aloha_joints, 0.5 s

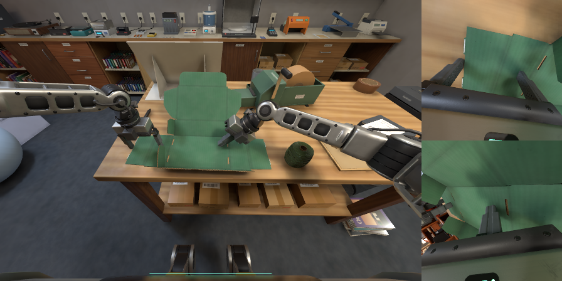R joints 62 36 -77 87 98 -55 -141, 476 -41 16, 2 66 -75, -1 -75 -66, 0. L joints 96 48 -118 94 -84 65 40, 464 253 16, 0 -6 -100, -4 -100 6, 110. Torso joints 388. Base. Head 0 49. Camera 116 0 438, 66 0 -75, 0 -100 0
[1.684, 0.845, -2.059, 1.632, -1.463, 1.129, 0.701, 1.00, 1.076, 0.633, -1.341, 1.521, 1.716, -0.959, -2.458, 0.00, 0.388, 0.000, 0.000, 0.000, 0.000, 0.849]

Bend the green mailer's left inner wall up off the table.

[1.676, 0.826, -2.044, 1.639, -1.455, 1.117, 0.718, 1.00, 1.067, 0.620, -1.354, 1.499, 1.704, -0.957, -2.462, 0.00, 0.387, 0.000, 0.000, 0.001, -0.002, 0.848]
